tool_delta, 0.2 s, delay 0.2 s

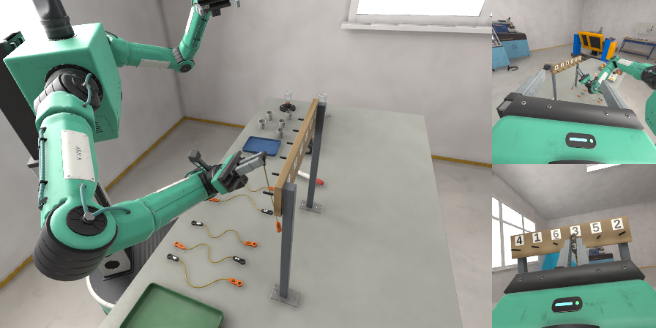R 8 400 515, 74 -60 -29, -37 0 -93, 11. L -95 166 1023, 30 7 -95, -95 11 -29, 110. Camera 1514, -3 62 78, 100 6 0

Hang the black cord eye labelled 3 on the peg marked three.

R494501512499506500489 L500500500500500500500
